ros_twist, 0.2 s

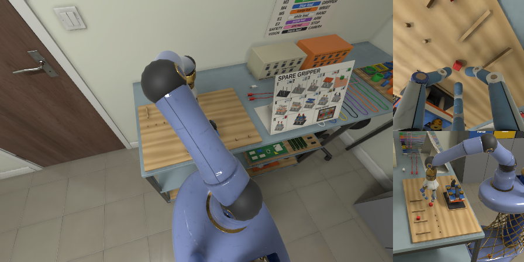R 557 21 80, 0 0 -100, 27 -96 0, 31, tips 0 -24 147, 20 11 147, -20 11 147. Base. Head -15 57. Camera 7 133 729, 52 -14 -84, -27 -96 0

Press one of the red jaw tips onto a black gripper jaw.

twist: {linear: {x: 0.001, y: 0.001, z: -0.004}, angular: {x: 0.00, y: 0.00, z: 0.00}}
gripper: {position: 0.030}
thumb: {thumb_x: 0.000, thumb_y: 0.000, thumb_z: 0.000}
index: {index_x: 0.000, index_y: 0.000, index_z: 0.000}
middle: {middle_x: 0.000, middle_y: 0.000, middle_z: 0.000}
cmd_vel: {linear: {x: 0.000, y: 0.000}, angular: {z: 0.00}}
head: {pan: 0.00, tilt: 0.00}
